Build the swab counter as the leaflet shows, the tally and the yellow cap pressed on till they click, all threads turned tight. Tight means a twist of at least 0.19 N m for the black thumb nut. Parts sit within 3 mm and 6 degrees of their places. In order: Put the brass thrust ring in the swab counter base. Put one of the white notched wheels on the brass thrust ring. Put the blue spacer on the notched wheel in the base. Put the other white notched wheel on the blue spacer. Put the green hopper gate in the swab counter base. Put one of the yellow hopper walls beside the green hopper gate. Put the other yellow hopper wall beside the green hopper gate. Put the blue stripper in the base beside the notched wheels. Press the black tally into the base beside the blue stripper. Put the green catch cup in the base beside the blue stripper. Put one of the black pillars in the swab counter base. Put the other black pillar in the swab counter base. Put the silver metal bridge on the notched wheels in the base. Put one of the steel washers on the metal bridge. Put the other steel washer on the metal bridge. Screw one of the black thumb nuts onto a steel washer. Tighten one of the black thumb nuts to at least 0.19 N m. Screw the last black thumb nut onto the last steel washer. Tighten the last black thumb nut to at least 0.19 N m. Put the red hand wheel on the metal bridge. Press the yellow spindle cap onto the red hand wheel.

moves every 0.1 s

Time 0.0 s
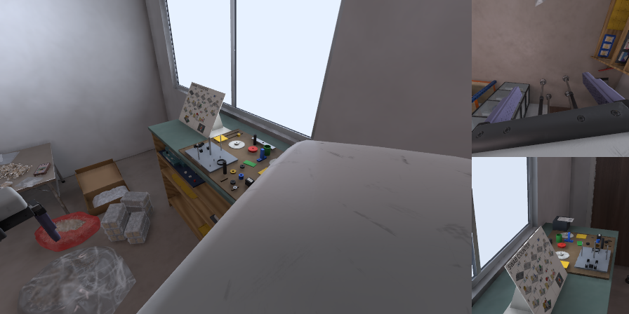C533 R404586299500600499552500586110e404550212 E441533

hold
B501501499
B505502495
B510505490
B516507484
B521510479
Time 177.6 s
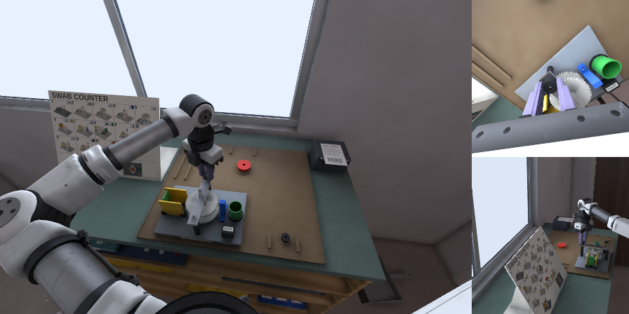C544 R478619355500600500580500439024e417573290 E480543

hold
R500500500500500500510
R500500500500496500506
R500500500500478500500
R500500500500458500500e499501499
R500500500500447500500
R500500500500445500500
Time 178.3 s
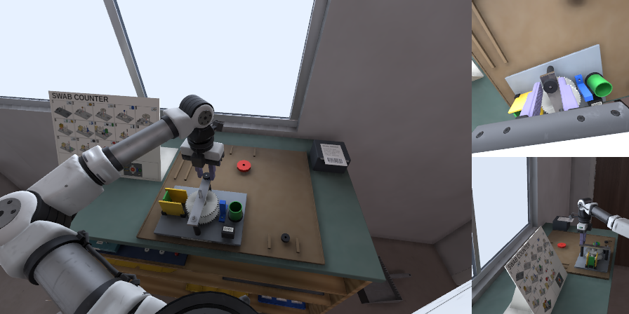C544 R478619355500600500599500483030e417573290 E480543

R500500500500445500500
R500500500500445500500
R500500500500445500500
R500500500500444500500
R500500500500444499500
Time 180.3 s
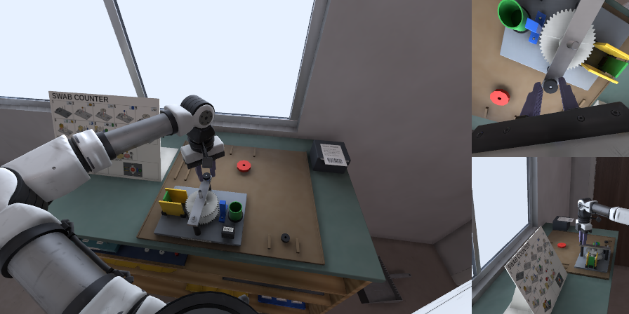C544 R478620355500600499418499443030e418557289 E480543

R500500500500445500500
R500500499500445500500
R500499500500444500500
R500499500500444500500e502490498
R500500500500445500500
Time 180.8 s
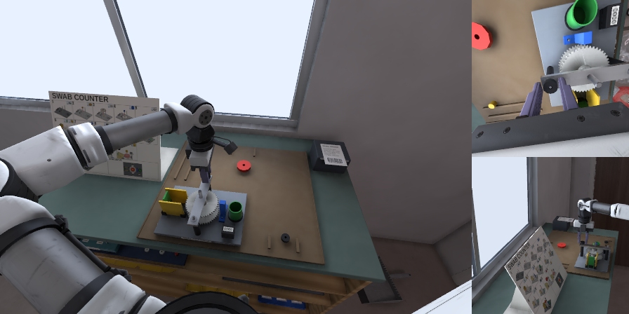C544 R478619355500600499501499400030e419551288 E480543

R500501500500449500500
R500500500500466500500
hold
hold
R499500500500500500492
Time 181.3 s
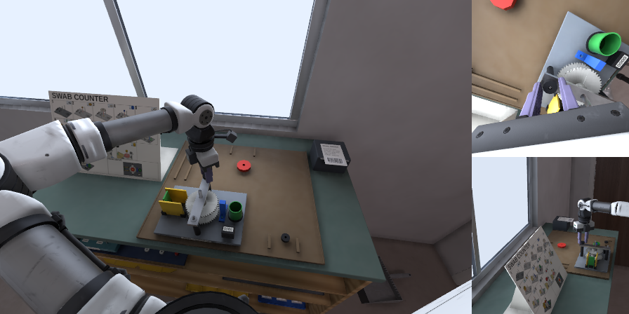C544 R478619355500600499549499413030e420547287 E480543

hold
R500500500
hold
R501500500500500500492
hold
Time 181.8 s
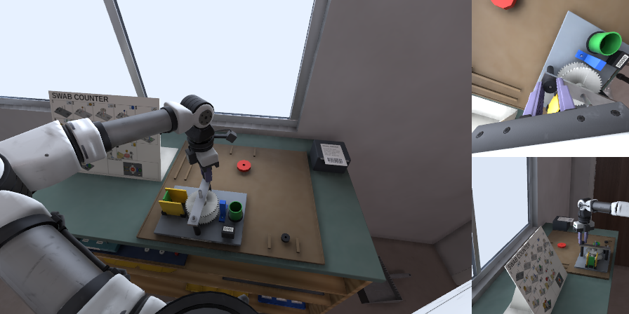C544 R478619355500600499549500413023e420547287 E480543

R500500500500504500492
R500500500500522500500
R500500500500542500500
R501500500500553500500
R501500500500555500500
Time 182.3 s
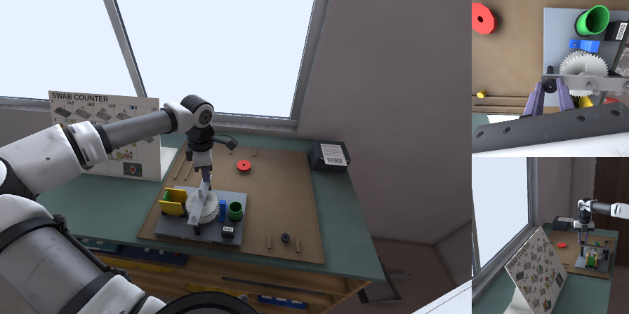C544 R478619355500600499502499400023e419551287 E480543

R501500500500555500500
R500500500500555500500e496517502
R500500500500556500500
R500500500500556500500
R500500500500555500500
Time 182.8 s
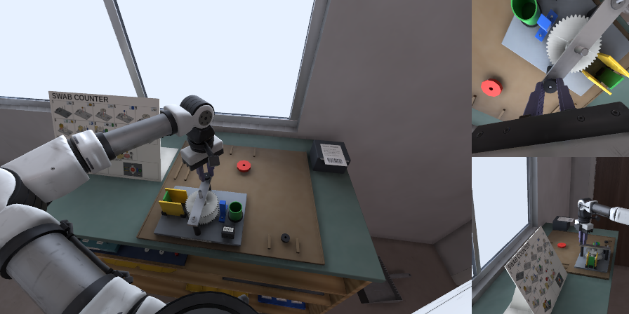C544 R478619355500600500418500442023e418558288 E480543

R500500500500555500500
R500500500500555500500
R500500500500555500500
R500500500500556500500
R500500500500556500500
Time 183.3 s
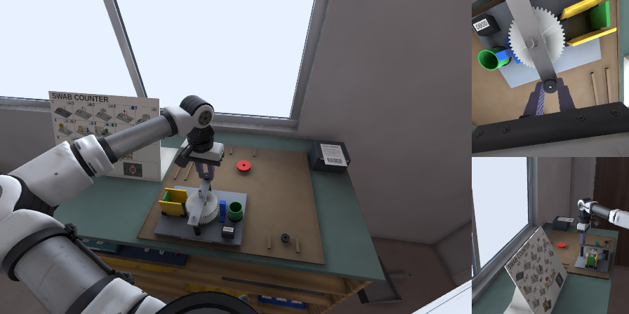C544 R478619355500600499406500535023e417562289 E480543

R500500500500555500500e499510501
R500500500500555501500
R500500500501555500500
R500500500501556500500
R500500500500556500500
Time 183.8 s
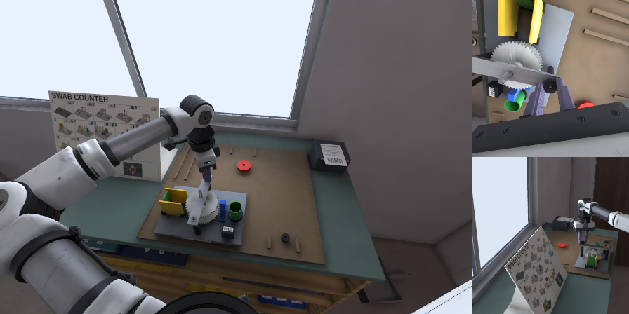C544 R478619355500600500477500597022e417566289 E480543

R500500500500555500500
R500500500500555500500
R500500500500555500500e499509500
R500500500500556500500
R500500500500556500500
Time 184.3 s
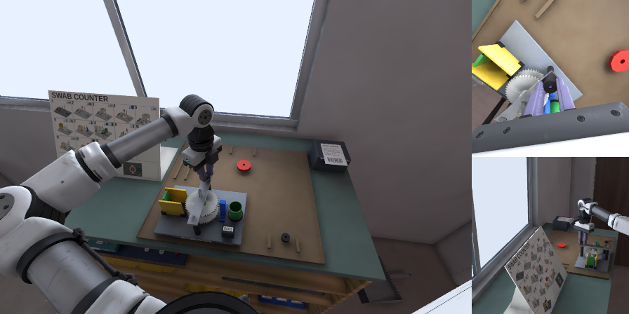C544 R478619355500600499568500574022e417569290 E480543

R500500500501555500500
R500500500501555500500
R500500500500555500500
R500500500500556500500
R500500500500556500500
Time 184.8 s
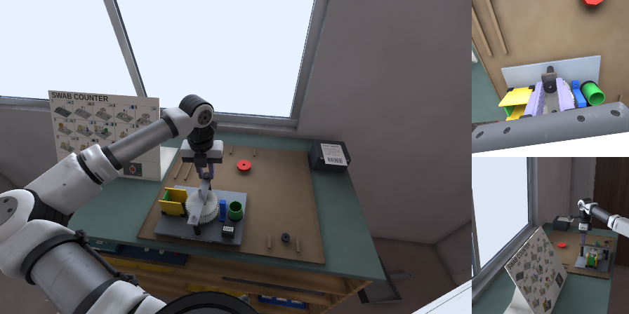C544 R478619355500600500599500485022e417572290 E480543

R500500500500552500500
R500500500500533500500
R500500500500513500500
hold
hold
R501500500500500500510
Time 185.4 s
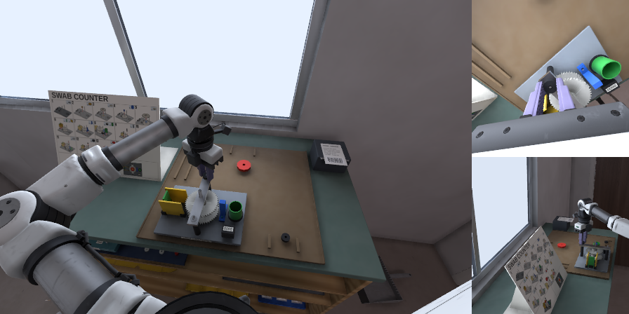C544 R478619355500600499580499440022e417573290 E480543

R501500500500496500508
R501501500500478500500e499502499
R500501500500459500500
R500501500500448500500
R500500500500445500500
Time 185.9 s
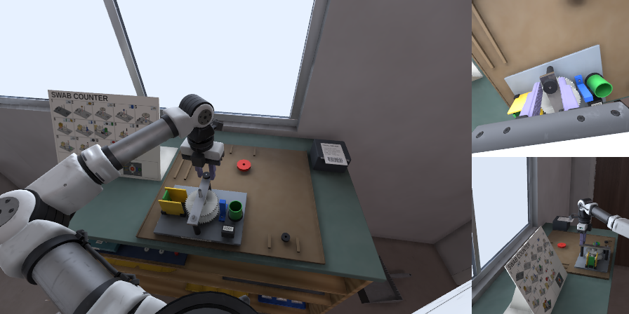C544 R479619355500600500599500484030e417572290 E480543

R500500500500444500500
R500500500500444500500e500496500
R500500500500445500500
R500500500500445500500
R500500500500445500500
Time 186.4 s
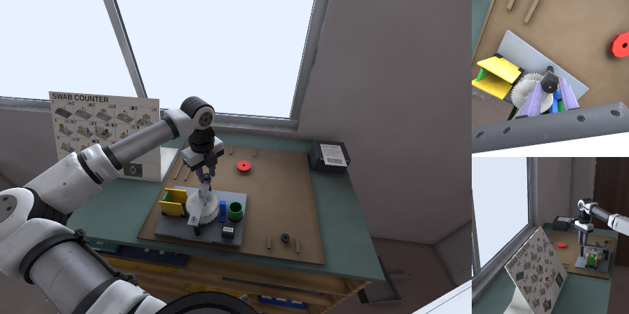C544 R479620355500600500569500573030e417570290 E480543

R500499500500444500500
R500500500500444500500
R500500500500445499500e500497499
R500500500500445499500
R500500500500445500500
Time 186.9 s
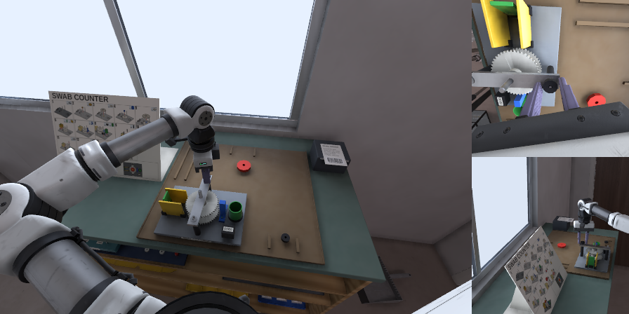C544 R479620355500600499478501598030e417567289 E480543

R499500500500445500500
R500500500500445500500
R500500500500444500500
R500500500500444500500e501494500
R500500500500445500500
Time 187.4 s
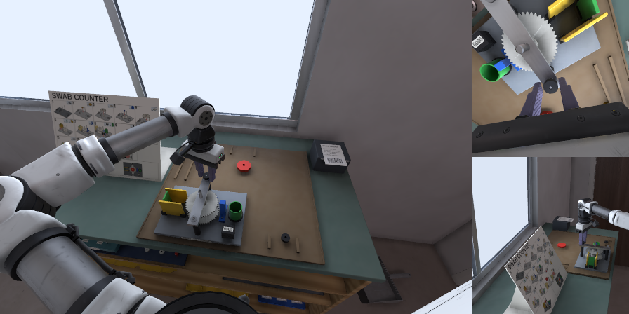C544 R478620355500600499407500536030e417563289 E480543

R500500500500445500500
R500500500500445500500
R500500500500445500500
R500500500500445500500
R500500500500444500500
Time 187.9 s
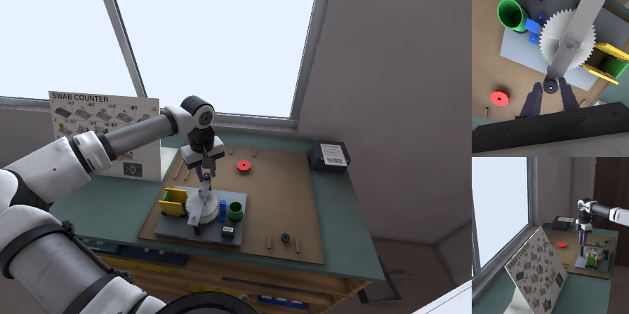C544 R479620355500600499418499443030e418558289 E480543

R500500500500444500500e501491498
R500500500500445500500
R500500500500445500500
R500499500500445500500
R500499500500445500500
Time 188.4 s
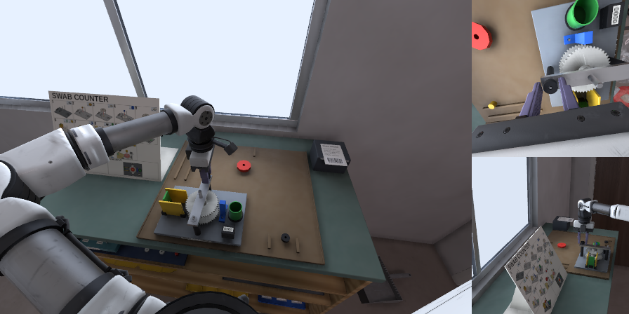C544 R478620355500600499501499400030e419552288 E480543

R500500500500448500500e503489499
R500500500500466500500
hold
hold
R500500500500500500492
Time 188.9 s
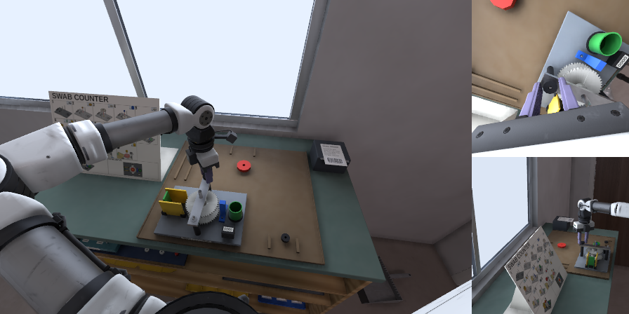C544 R478620355500600500548500413030e420549287 E480543

hold
hold
R500500499500500500492
hold
R500500500500500500492
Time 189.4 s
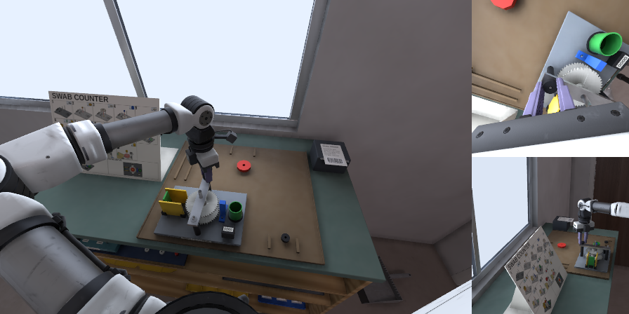C544 R478620355500600500549500413023e420549287 E480543

R500500500500504500500
R500500500500522500500
R500500499500542500500
R500501500500553500500
R500501500500555500500e496517502
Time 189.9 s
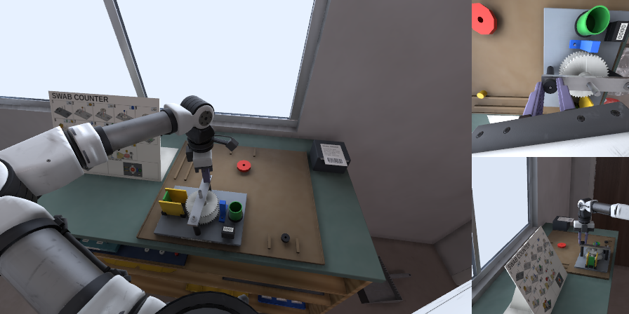C544 R478620355500600500502500400023e419552288 E480543

R500501500500555500500
R501501500500555500500
R501500500500555500500
R501500500500555500500
R500501500500556500500
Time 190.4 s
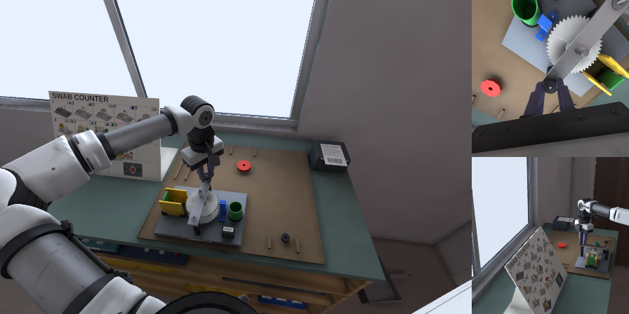C544 R478620355500600499419500442022e418558288 E480543

R500501500500556500500
R501501500500555500500
R501500500500555500500e499512502
R501500500500556500500
R501500500500556500500
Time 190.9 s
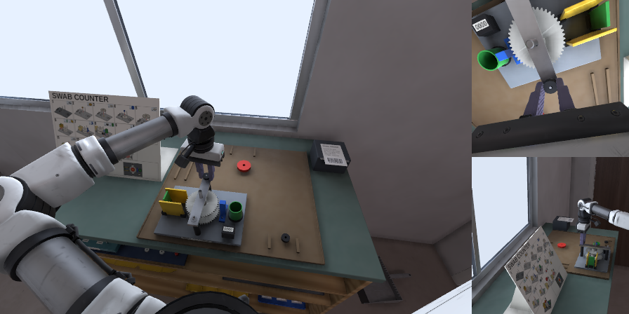C544 R478620355500600499406500535022e417563289 E480543

R501500500500555500500
R501501500500555500500
R501500500500555500500
R501500500500556500500
R501500500500556500500
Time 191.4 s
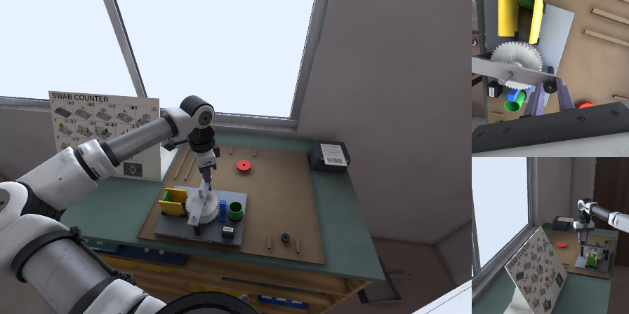C544 R478620355500600499476501597022e417567289 E480543

R501500500500556500500
R501500500501555500500e499510500
R501500500501555500500
R501500500501555500500
R501500500500556500500
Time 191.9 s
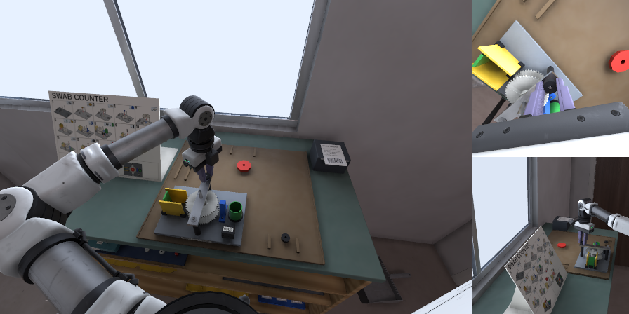C544 R478620355500600500567500574022e417570290 E480543

R501500500500556500500
R501500500500556500500
R501500500500555500500
R501500500500555500500
R501500500500555500500e501508502
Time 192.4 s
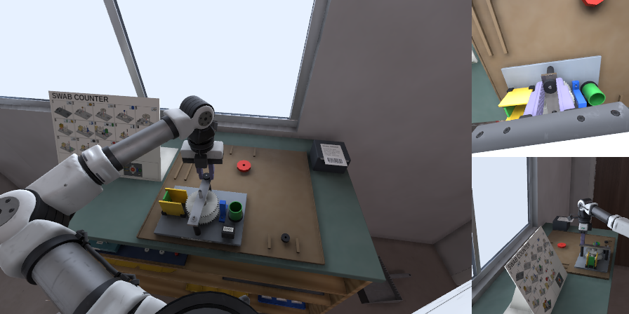C544 R478620355500600500599500486022e417572290 E480543

R501501500500552500500
R501500500500534500500
R501500500500514500500
hold
hold
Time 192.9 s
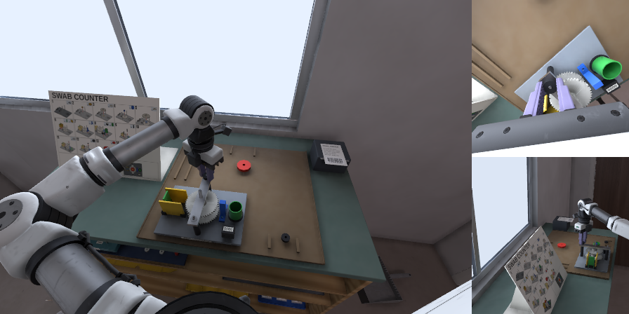C544 R479619355500600500580500440022e417574290 E480543

R501500500500500500510
R500500500500496500508
R500500500500477500500
R500500500500456500500
R500500500500445500500
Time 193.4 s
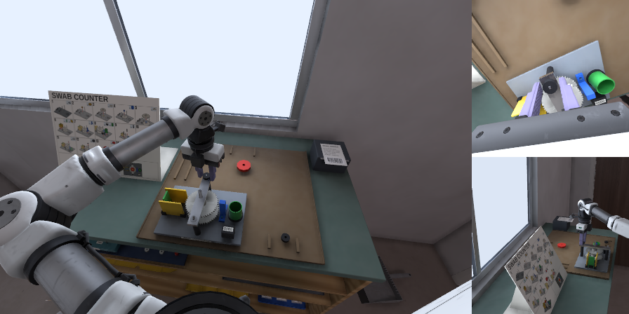C544 R479619355500600500597500476030e417573290 E480543

R500500500500442500500
R500500500500442500500
R500500500500442500500e500498500
R500500500500442499500
R500500500500442499500
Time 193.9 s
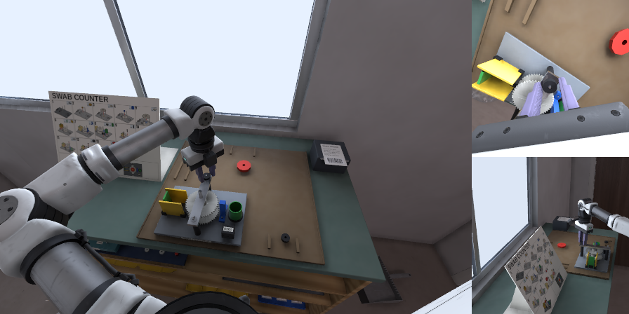C544 R479620355500600500571500570030e417571290 E480543

R500500500500442500500
R500500500500442500500
R500500500500442500500
R499500500500442500500
R500500500500442500500
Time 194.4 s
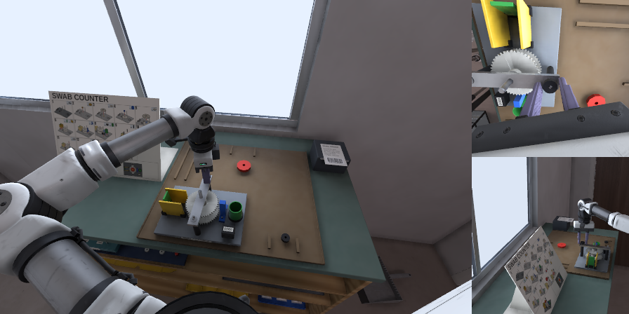C544 R478620355499600500477500597030e417567290 E480543

R500500500500442500500
R500500500500442500500e500495499
R500500500500442500500
R500500500500442500500
R500500500500442500500
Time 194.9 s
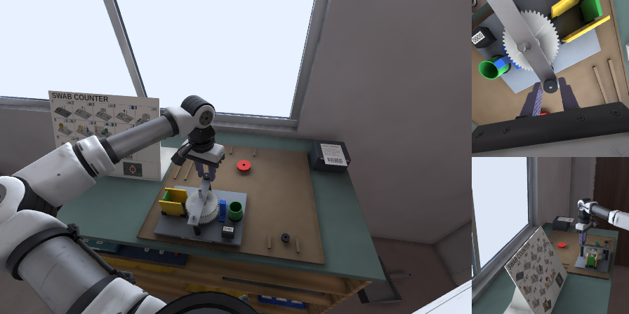C544 R479620355499600499405500531030e417563289 E480543

R500500500500442500500
R500500500500446500500
R500500500500465500500e499497498
R500500500500486500500
hold
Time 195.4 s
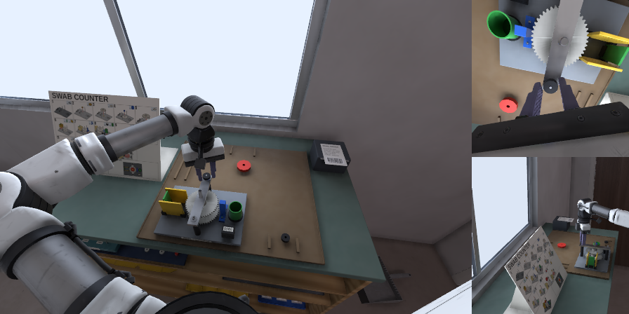C544 R478620355500600499405499470030e418560289 E480543

R500500500500500500492
hold
hold
R500500500500500500492
hold
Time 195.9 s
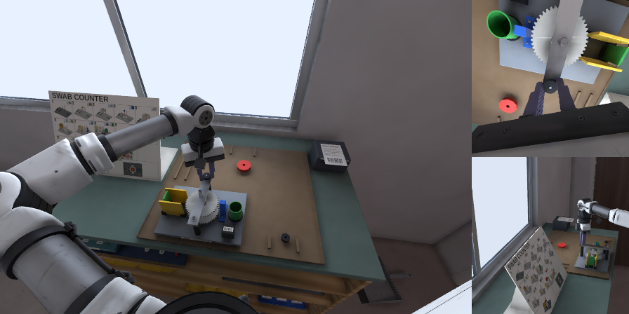C544 R478620355500600499405499470023e418560289 E480543

R500500500500500500492
R500500500500504500500
R500500500500523500500
R500500500500544500500
R500500500500556500500
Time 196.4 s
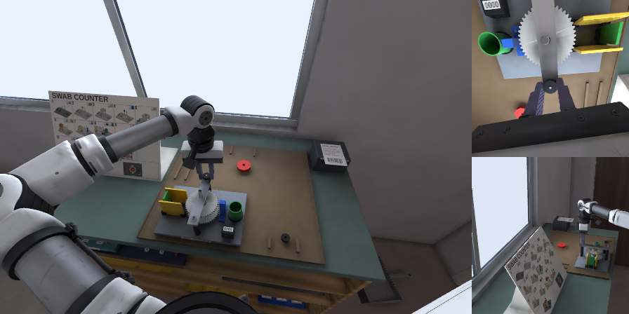C544 R478620355500600499400500510023e417561289 E480543

R500500500500558500500
R500500500500558500500
R500500500500558500500
R500500500500558500500e499511501
R500500500500559500500
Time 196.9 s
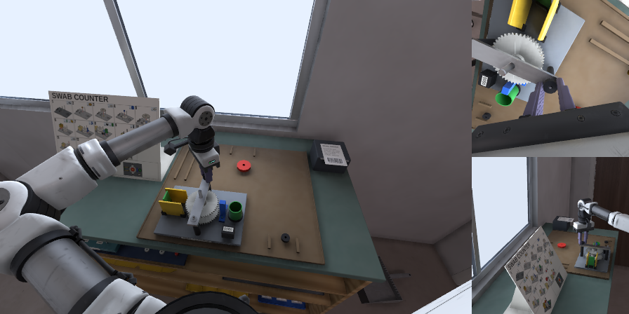C544 R478620355499600499457500590023e417566289 E480543

R500500500500559500500
R500500500500558500500
R500500500500558500500
R500500500500558500500
R500500500500559500500
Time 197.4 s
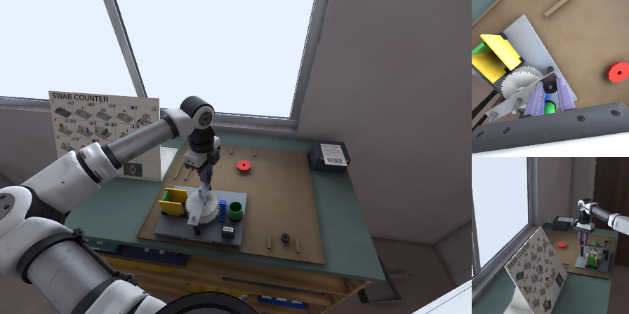C544 R478620355500600500555500584023e417569290 E480543

R500500500500559500500
R500500500500559500500e500509501
R500500500500555500500
R500500500500537500500
hold
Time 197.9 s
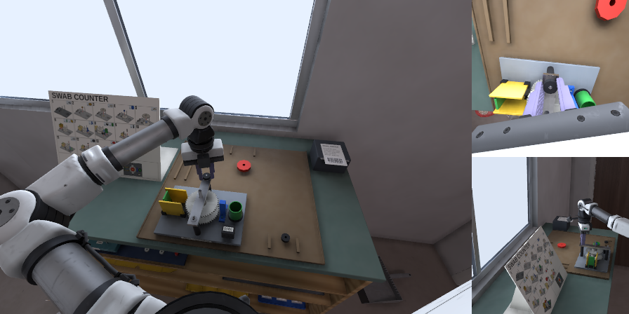C544 R478620355500600500599500517024e417572290 E480543

hold
hold
R500500500500523500500
R500500500500542500500
R500500500500535500500
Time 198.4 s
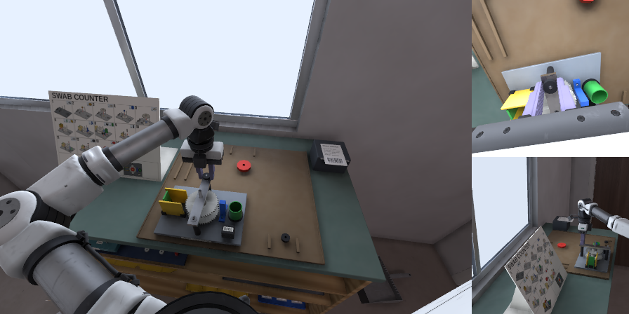C544 R478620355500600500598500481024e417573290 E480543

R500500500500515500500
hold
hold
R500500500500517500500
R500500500500531500500
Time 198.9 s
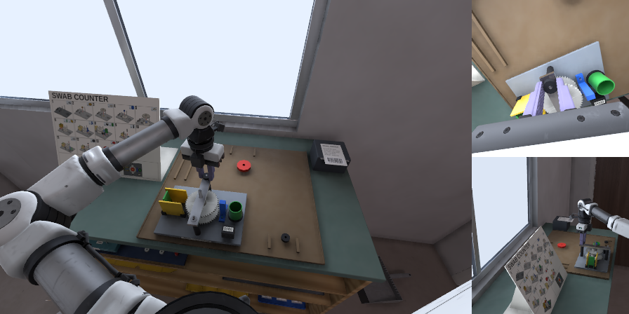C544 R478620355500600500592500461023e417573290 E480543

R500500500500525500500
hold
hold
hold
R500500500500502500512
hold
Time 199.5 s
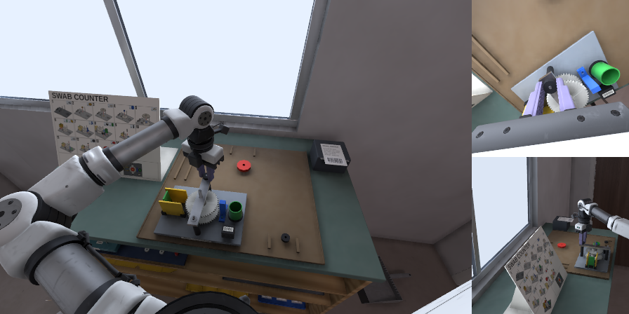C544 R478620355500600499586500449023e417573290 E480543

hold
hold
hold
hold
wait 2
R500494500
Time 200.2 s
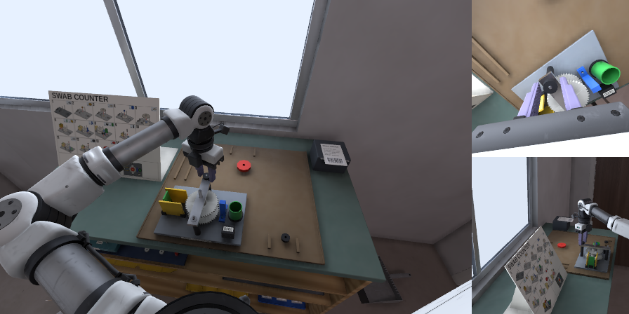C544 R478620355500600499585499448035e417573290 E480543

R502488499500499500506
R512485492500493500500
R524486484500486500500
R532490478500482500500
R534495477500482500500
